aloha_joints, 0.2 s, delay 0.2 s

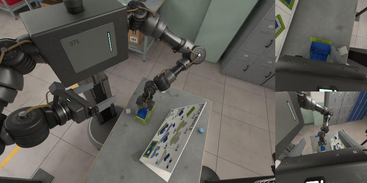R joints 60 46 -31 140 -55 25 -99, 338 -80 1329, -19 93 -31, 94 26 22, 110. L joints 59 40 -118 122 -21 -44 -105, 322 140 866, 19 -39 -90, -90 -44 0, 63. Torso joints 893. Base. Camera 620 -146 1715, -45 36 -82, 60 80 3
[1.021, 0.707, -2.055, 2.138, -0.371, -0.770, -1.841, 0.57, 1.039, 0.800, -0.537, 2.435, -0.959, 0.434, -1.735, 1.00, 0.893, 0.000, 0.000, 0.000]

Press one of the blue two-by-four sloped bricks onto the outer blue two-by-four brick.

[1.010, 0.706, -2.054, 2.126, -0.357, -0.767, -1.857, 0.66, 1.039, 0.800, -0.537, 2.436, -0.959, 0.433, -1.735, 1.00, 0.893, 0.000, 0.000, 0.000]
